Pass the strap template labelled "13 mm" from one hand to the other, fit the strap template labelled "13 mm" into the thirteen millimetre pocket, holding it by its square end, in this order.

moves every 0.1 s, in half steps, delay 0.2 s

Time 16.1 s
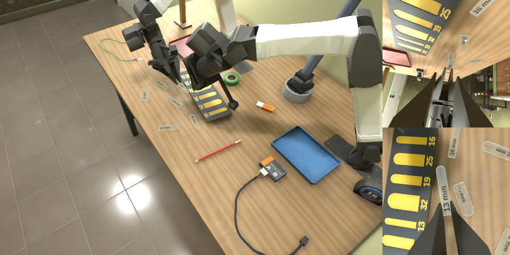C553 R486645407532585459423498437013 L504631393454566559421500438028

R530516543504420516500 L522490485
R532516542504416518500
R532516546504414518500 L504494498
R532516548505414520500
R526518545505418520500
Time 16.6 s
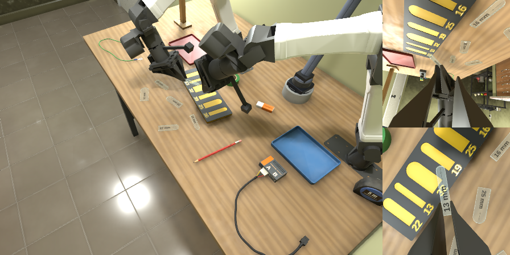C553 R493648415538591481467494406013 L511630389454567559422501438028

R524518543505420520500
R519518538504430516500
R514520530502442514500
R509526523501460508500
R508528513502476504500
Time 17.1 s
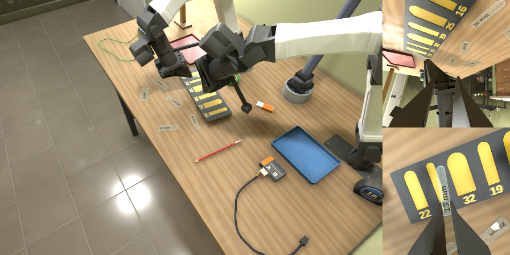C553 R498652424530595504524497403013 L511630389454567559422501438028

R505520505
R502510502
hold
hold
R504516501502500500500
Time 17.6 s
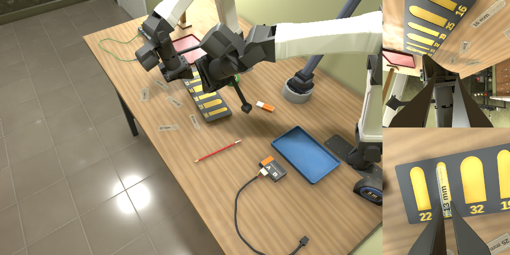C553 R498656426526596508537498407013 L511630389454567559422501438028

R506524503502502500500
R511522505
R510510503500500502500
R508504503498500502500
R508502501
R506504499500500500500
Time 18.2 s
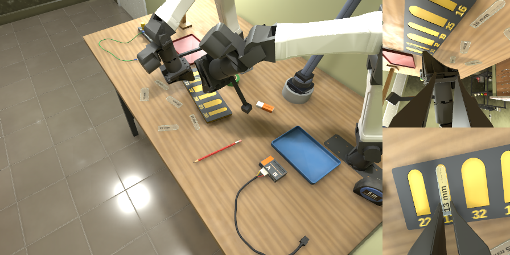C553 R500659426526596509536498407013 L511630389454567559422501438028

hold
hold
R502510502
R502516502
R502522500
R504522499502498498500
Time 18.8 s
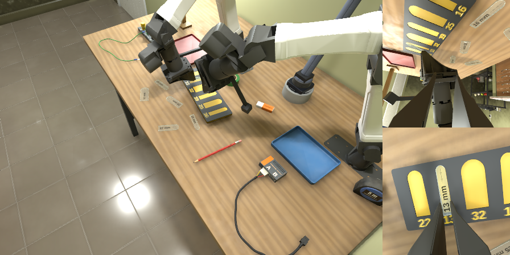C553 R500659427526596508536498407013 L511630389454567559422501438028

R504520501
hold
hold
hold
R502506502500502500500
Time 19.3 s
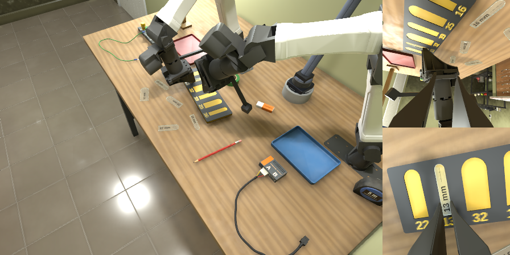C553 R500661427526596508536498407013 L511630389454567559422501438028

R502504500498504500500
R502504500500502498500
hold
R502504498499500496500
hold
R500504500
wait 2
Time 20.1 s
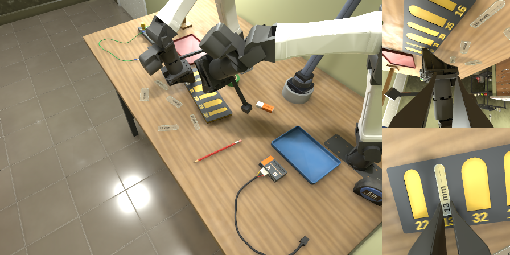C553 R500661427526596508536498407013 L511630389454567559422501438028

R502502498498504500500
R502500500496504502500
R502502500498504500500
R502504500500500498500
hold
hold
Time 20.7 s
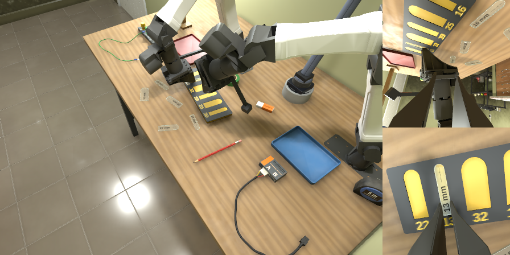C553 R500661427526596507535497406013 L511630389454567559422501438028

hold
hold
hold
R500504500500502500500
R500502500500502502500
R502504498
R502504498500500498500
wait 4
R502504500
hold
hold
R502502498
R502500500500500500513
hold
hold
hold
R500496498
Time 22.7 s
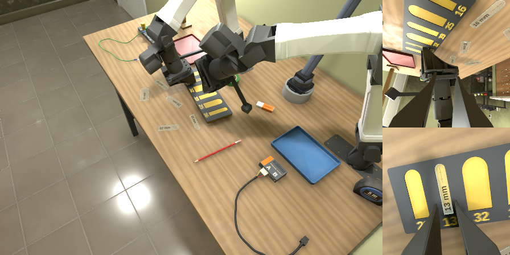C553 R500661427525596507535498406026 L511630389454567559422501438028

R500472498498500500500
R498442496
R495420495
R495416495
R498428496
R500446498498500500500
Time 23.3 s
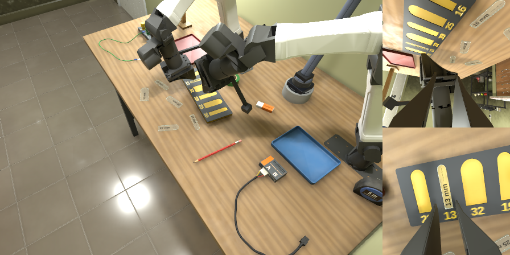C553 R500654427526596507534498406026 L511630389454567559422501438028

R500466498
hold
hold
hold
hold
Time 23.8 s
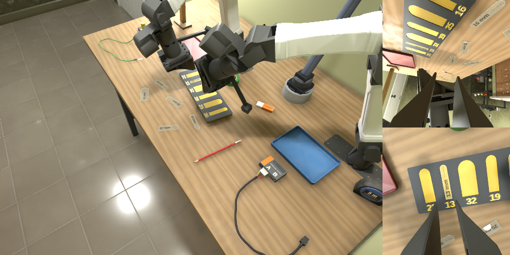C553 R499644426525596507534497406026 L511630389454567559422501438028

hold
hold
hold
hold
hold
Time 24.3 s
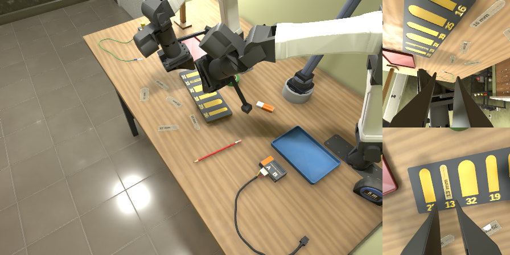C553 R499644426525596507534497406026 L511630389454567559422501438028

hold
hold
hold
hold
hold
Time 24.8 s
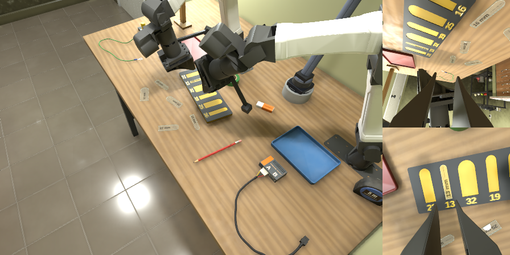C553 R499644426525596507534497406026 L511630389454567559422501438028

done
